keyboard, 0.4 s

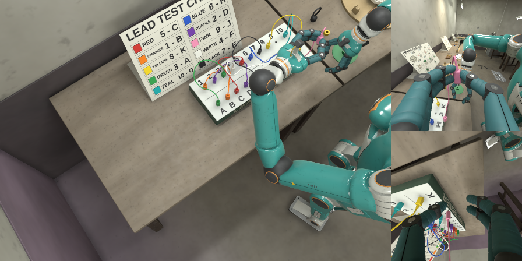R 464 1232 670, -41 90 -15, 34 0 -94, 36, tips 0 -27 146, 12 26 147, -12 26 147. L 350 979 607, 75 14 65, 66 0 -76, 7, tips 0 14 145, 12 -10 146, -12 -11 147. Base. Camera 1351, 0 95 32, 100 0 0

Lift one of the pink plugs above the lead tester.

L> x7 B -6 -21 0.0
